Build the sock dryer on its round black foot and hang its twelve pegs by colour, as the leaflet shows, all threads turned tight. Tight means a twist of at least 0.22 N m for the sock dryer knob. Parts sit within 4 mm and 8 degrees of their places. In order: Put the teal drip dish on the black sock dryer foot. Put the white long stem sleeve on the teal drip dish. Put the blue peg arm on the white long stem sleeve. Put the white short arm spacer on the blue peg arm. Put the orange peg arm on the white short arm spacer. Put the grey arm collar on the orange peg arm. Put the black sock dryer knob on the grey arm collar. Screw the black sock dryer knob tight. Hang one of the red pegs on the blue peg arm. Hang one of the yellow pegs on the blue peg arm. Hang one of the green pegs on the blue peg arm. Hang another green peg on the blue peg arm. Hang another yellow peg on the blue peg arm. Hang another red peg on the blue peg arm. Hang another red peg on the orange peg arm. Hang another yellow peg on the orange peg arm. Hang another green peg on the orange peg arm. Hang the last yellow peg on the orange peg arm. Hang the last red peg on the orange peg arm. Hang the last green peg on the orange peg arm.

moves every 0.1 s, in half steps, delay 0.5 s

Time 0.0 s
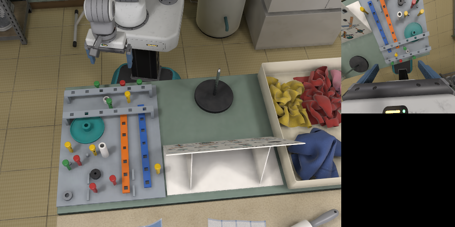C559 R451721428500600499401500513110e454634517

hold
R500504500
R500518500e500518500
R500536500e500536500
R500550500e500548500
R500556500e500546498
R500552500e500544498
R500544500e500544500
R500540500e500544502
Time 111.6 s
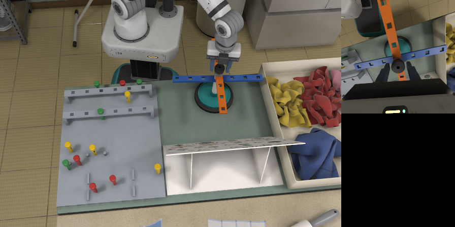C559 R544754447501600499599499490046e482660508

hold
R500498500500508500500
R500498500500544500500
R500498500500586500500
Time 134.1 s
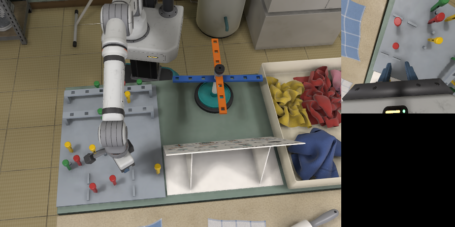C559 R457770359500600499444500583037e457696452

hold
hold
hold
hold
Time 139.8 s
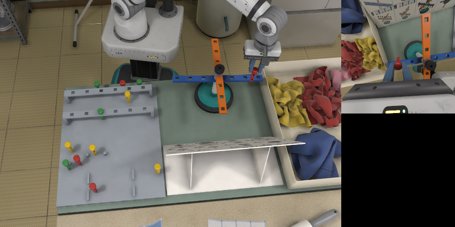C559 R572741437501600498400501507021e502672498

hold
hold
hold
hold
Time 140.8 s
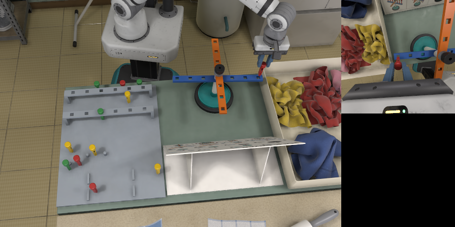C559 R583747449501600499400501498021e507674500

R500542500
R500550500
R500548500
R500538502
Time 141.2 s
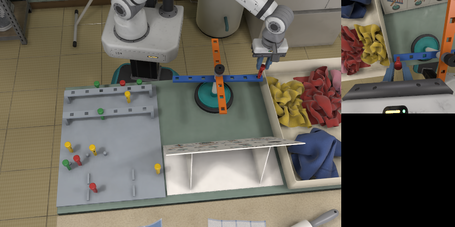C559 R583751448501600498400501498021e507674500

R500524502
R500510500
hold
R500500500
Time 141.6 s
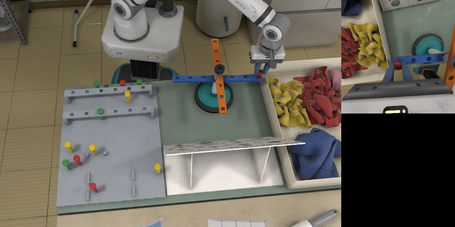C559 R583759448501600498400501498021e508675500

hold
hold
hold
R500500500500500500512
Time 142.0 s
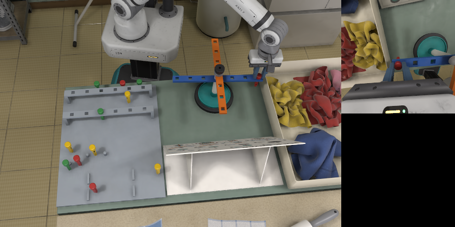C559 R583765449501600498400501498021e509676499

hold
hold
hold
hold
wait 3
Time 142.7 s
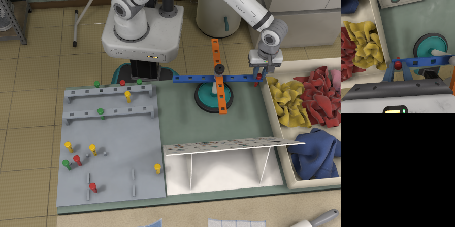C559 R583765448501600498400501498026e509676499

R498486500
R498468500
R490440500
R480422498
R462408499
R444412497498500500504
R420430497496498500500
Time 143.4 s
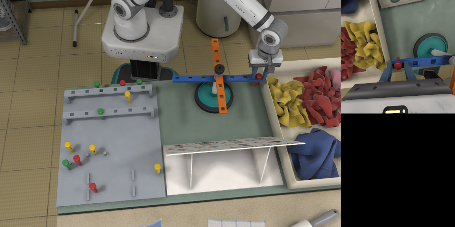C559 R583765449501600498400501498033e509676499

R404454495496498500500
R392482496496498500500
R390502494494498500500
R388516496494498502500
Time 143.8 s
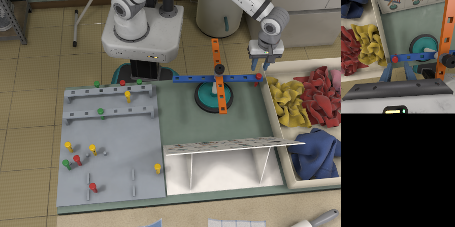C559 R579750448502600498400502498033e503672501

R390520496494498502500
R390522494494498502500
R390524494492498500500
R390526494492498500500
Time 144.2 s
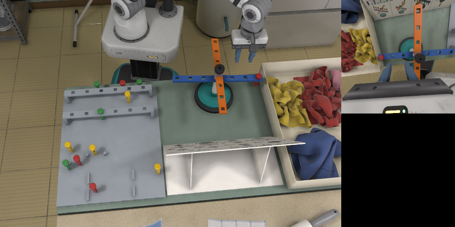C559 R563740448502600495400502497037e489662508

R392526496494498500500
R392528494494498502500
R392530494494498502500
R392532494494498502500
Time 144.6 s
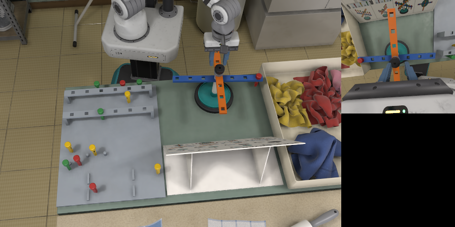C559 R538744446502600490400502496037e475656515

R394532493492498500500
R394534493492498500500
R394536493494498500500
R394538491494498502500
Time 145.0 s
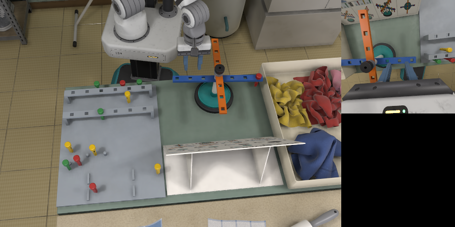C559 R516749445503599486400502494037e464654522

R396540491494500502500
R396538493492500502500
R398538493492498500500
R406536495494498500500
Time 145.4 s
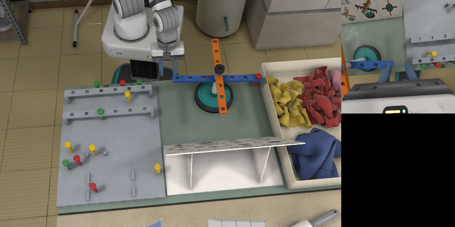C559 R497755444503598481400502492037e458653528

R422532495496498502500
R454528495498500502500
R482524494
R496516494
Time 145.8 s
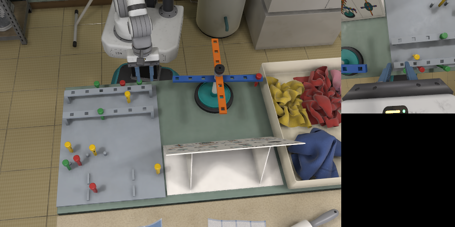C559 R473764443503597477400501491037e456652530

hold
R500500500
hold
hold
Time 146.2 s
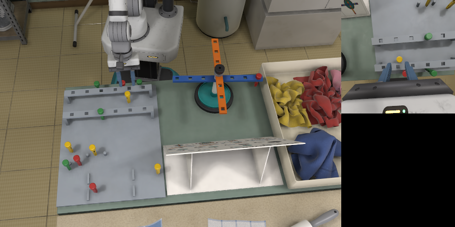C559 R457771442503596474401501490037e455653527

hold
R500510496
R502520492
R502532490
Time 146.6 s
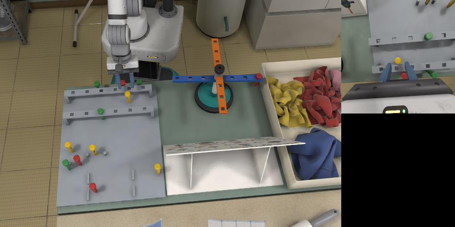C559 R456773441503596474400500490037e455653524

R502536490
R500532492
R500522494
R500510498498500500500
hold
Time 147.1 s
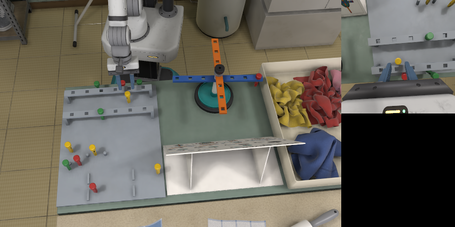C559 R457774441503596474400500490037e455653522

hold
R500500500500500500463
hold
hold
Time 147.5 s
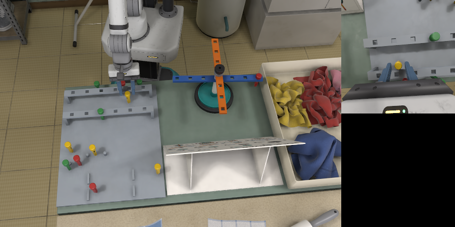C559 R457781439503596474400500490037e455654515

hold
hold
hold
hold
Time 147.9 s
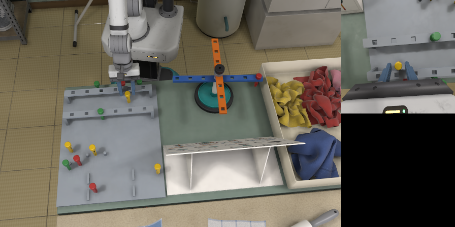C559 R457782439503596473400500490037e455654515

hold
R498488488
R504474478
R536460479
R572452487500498500500
R598446493500494500500
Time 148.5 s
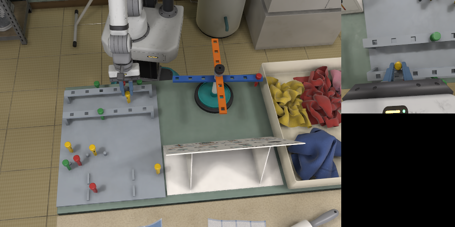C559 R457782439503596473400500490021e455654514

R606444493500488500500
R606440493500484498500
R606436491500480498500
R604434491500476498500
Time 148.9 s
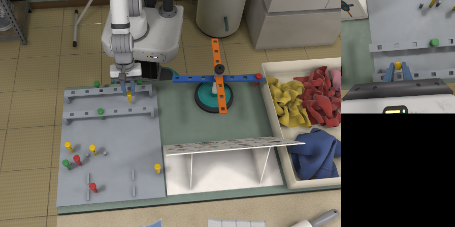C559 R459777435503596473400500490021e456654516

R604434491500472498500
R602434493500472498500
R602434495498472498500
R604436497500472498500
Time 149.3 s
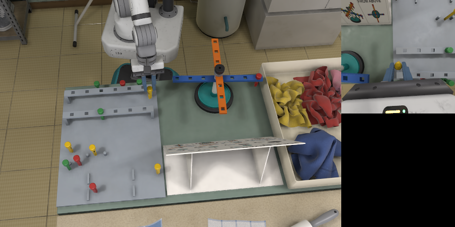C559 R482764434504596473402500482021e459653521

R604436499500470498500
R604436501500472498500
R604438505498472498500
R608448512500472498500
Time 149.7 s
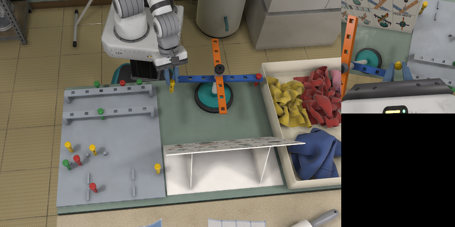C559 R503751432509596474407500464021e461653522

R610464518500470500500
R612490528500468500500
R613514536500468498500
R607534543500470496500
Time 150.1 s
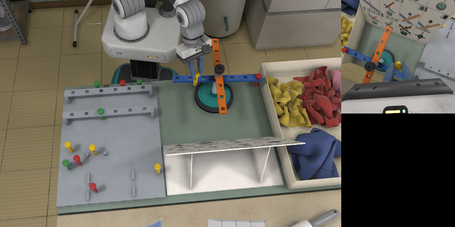C559 R524738432515596476415500447021e465654520

R601546545500472498500
R589550543498474498500
R575546537500478498500
R546538525500486498500
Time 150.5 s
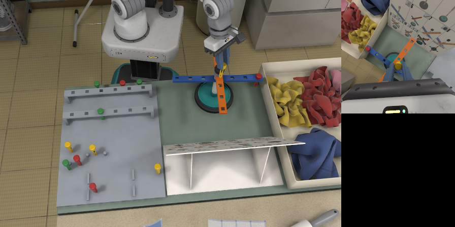C559 R546732436519596479429499430021e472656516

R524530512500494498500
R506518504
R500506500
hold
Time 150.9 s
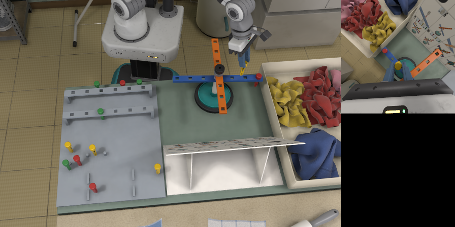C559 R566741445524596483443499418021e482659512

hold
hold
hold
hold
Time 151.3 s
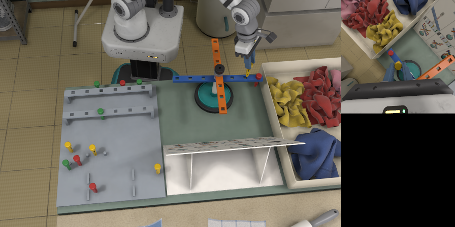C559 R571746447525595484447500415021e487661511

R500510502502498502500
R500522504504498504500
R500528502
R500528500
R498534500
R500544502
R500550502
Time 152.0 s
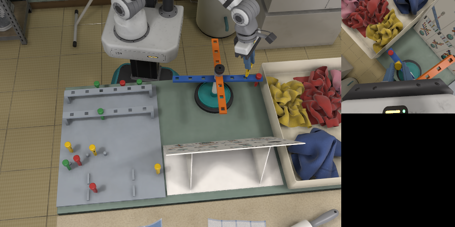C559 R571747448525596485448500415021e487661510

R500550500
R498538500
R500524500
R500512502
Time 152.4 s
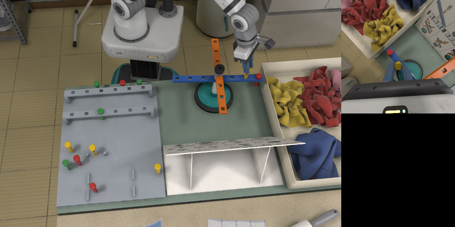C559 R571754448524596486448500415021e489662509

hold
R500500500
hold
hold
